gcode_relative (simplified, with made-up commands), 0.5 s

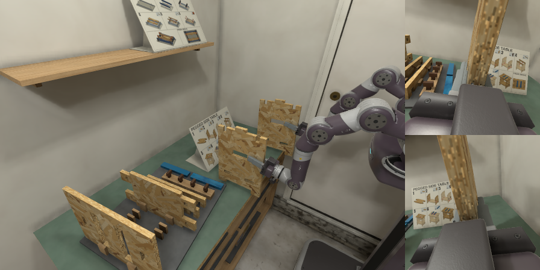R 563 -233 1045, 99 0 15, 0 -100 0, 22. L 586 235 1043, 99 -1 14, -1 -100 1, 22. Base. Camera 280 1041 1678, 52 -68 -52, -80 -61 0

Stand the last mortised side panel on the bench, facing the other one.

T1 G91 G1 X44.3 Y0.3 Z-5.4 A0.1 B-1.5 C0.0 S0.2
T2 G91 G1 X19.4 Y-0.2 Z-9.9 A-0.1 B-2.7 C0.1 S0.0
